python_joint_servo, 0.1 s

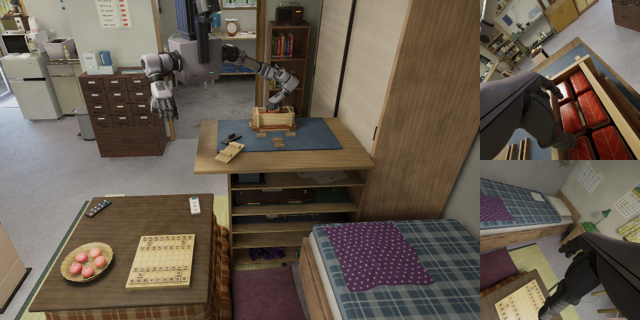R joints 58 26 95 27 -115 2, 593 -425 391, 0 0 -100, 100 0 0, 96, tips 15 -12 123, 26 105 124, 5 106 125, -16 106 122, -40 102 103. L joints 0 60 117 101 -100 -80, 335 374 121, 0 0 -100, 38 93 0, 45, tips 15 -5 124, 24 -87 125, 5 -43 73, -11 -40 65, -27 -37 59. Torso joints 782. Base. Camera 1811 -836 914, -72 46 -52, 54 84 -1
right.servo_j([1.005, 0.458, 1.656, 0.474, -2.006, 0.041])
right.gripper.move(0.096)
right.move_thumb(0.015, -0.012, 0.123)
right.move_index(0.026, 0.105, 0.124)
right.move_middle(0.005, 0.106, 0.125)
right.move_ring(-0.016, 0.106, 0.122)
right.move_little(-0.040, 0.102, 0.103)
left.servo_j([0.008, 1.054, 2.040, 1.764, -1.738, -1.403])
left.gripper.move(0.045)
left.move_thumb(0.015, -0.005, 0.124)
left.move_index(0.024, -0.087, 0.125)
left.move_middle(0.005, -0.043, 0.073)
left.move_ring(-0.011, -0.040, 0.065)
left.move_little(-0.027, -0.037, 0.059)
torso.move(0.782)
base.move(0.000, 0.000, 0.000)

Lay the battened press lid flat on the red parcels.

left.servo_j([0.008, 1.072, 2.044, 1.780, -1.730, -1.401])
left.gripper.move(0.049)
left.move_thumb(0.015, -0.002, 0.124)
left.move_index(0.025, -0.091, 0.125)
left.move_middle(0.005, -0.043, 0.074)
